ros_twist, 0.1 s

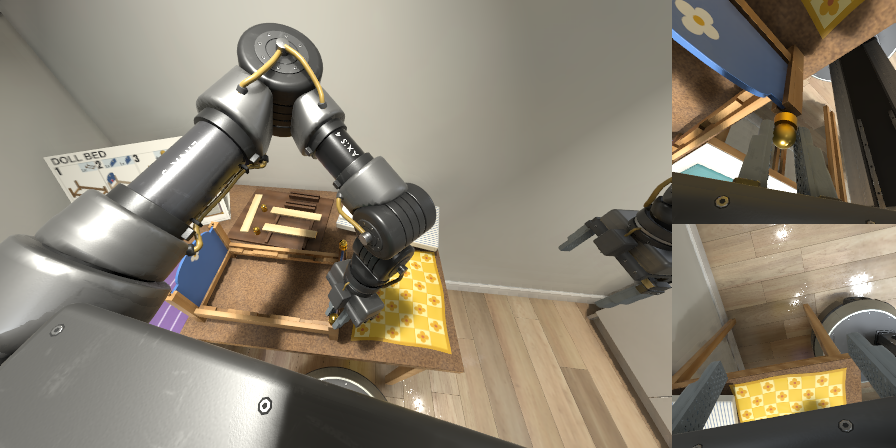R 449 -397 243, 0 0 -100, -98 -18 0, 110. L 270 61 149, -30 30 -91, -71 -71 0, 20. Base. Camera 124 20 638, 62 17 -77, 26 -97 0

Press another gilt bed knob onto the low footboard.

right_twist: {linear: {x: 0.000, y: 0.000, z: 0.000}, angular: {x: 0.00, y: 0.00, z: 0.00}}
right_gripper: {position: 0.110}
left_twist: {linear: {x: -0.006, y: -0.001, z: -0.018}, angular: {x: 0.00, y: 0.00, z: 0.00}}
left_gripper: {position: 0.000}
cmd_vel: {linear: {x: 0.000, y: 0.000}, angular: {z: 0.00}}
